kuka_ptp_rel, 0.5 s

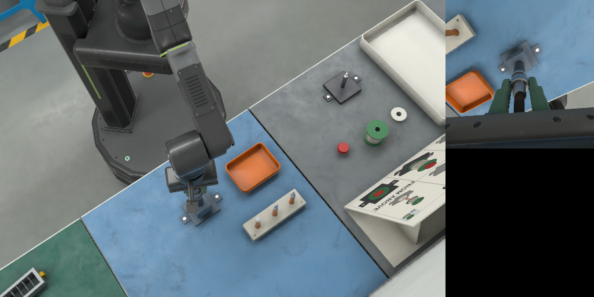R joints 57 48 71 0 61 -166, 317 -523 147, 0 0 -100, -95 -32 0, 26. Torso joints 486. Camera 497 -907 1312, -10 39 -91, 99 15 -5

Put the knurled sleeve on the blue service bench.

PTP_REL {A1 -0.05, A2 -1.73, A3 -0.98, A4 0.00, A5 2.71, A6 0.04}
GRIP(12.7)
